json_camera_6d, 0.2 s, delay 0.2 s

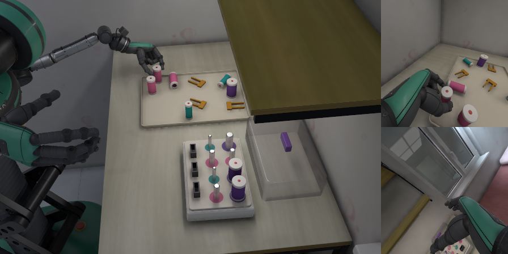R -194 -20 644, 72 -38 57, 67 58 -46, 96, tips 15 -12 123, 21 106 124, 4 106 125, -13 107 122, -28 104 102. L -127 -213 1460, 47 85 22, -71 52 -48, 22, tips 15 -21 124, 15 -72 125, 6 -43 74, -10 -40 66, -21 -39 59. Base. Camera 946, -3 -70 -71
{"right": {"position": [-0.194, -0.020, 0.644], "rotation": [0.159, -0.716, -0.680, 0.670, 0.583, -0.458], "gripper": 0.096, "thumb": [0.015, -0.012, 0.123], "index": [0.021, 0.106, 0.124], "middle": [0.004, 0.106, 0.125], "ring": [-0.013, 0.107, 0.122], "little": [-0.028, 0.104, 0.102]}, "left": {"position": [-0.127, -0.213, 1.460], "rotation": [0.523, -0.068, -0.850, -0.710, 0.517, -0.478], "gripper": 0.022, "thumb": [0.015, -0.021, 0.124], "index": [0.015, -0.072, 0.125], "middle": [0.006, -0.043, 0.074], "ring": [-0.010, -0.040, 0.066], "little": [-0.021, -0.039, 0.059]}, "base": [0.000, 0.000, 0.000]}

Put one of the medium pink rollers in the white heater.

{"right": {"position": [-0.194, -0.020, 0.644], "rotation": [0.158, -0.716, -0.679, 0.670, 0.583, -0.459], "gripper": 0.096, "thumb": [0.015, -0.012, 0.123], "index": [0.021, 0.106, 0.124], "middle": [0.004, 0.106, 0.125], "ring": [-0.013, 0.107, 0.122], "little": [-0.028, 0.104, 0.102]}, "left": {"position": [-0.127, -0.213, 1.460], "rotation": [0.523, -0.068, -0.850, -0.710, 0.517, -0.478], "gripper": 0.015, "thumb": [0.015, -0.023, 0.124], "index": [0.015, -0.068, 0.125], "middle": [0.006, -0.043, 0.075], "ring": [-0.010, -0.040, 0.066], "little": [-0.021, -0.039, 0.059]}, "base": [0.000, 0.000, 0.000]}
